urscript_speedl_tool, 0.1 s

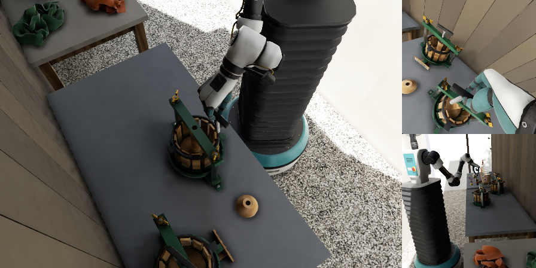R 37 756 484, 1 100 -1, -77 0 -63, 2, tips 15 35 124, 16 60 125, 7 45 63, -10 43 56, -22 41 51. Base. Camera 1104, -1 87 48, 100 1 0

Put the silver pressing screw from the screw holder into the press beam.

speedl(in_tool([-0.171, 0.059, 0.004, -0.18, -0.11, -0.58]), a=5)
rq_move(254)
set_thumb([0.000, 0.000, 0.000])
set_index([0.000, 0.000, 0.000])
set_middle([0.000, 0.000, 0.000])
set_ring([0.000, 0.000, 0.000])
set_little([0.000, 0.000, 0.000])
set_base([0.000, 0.000, 0.00])
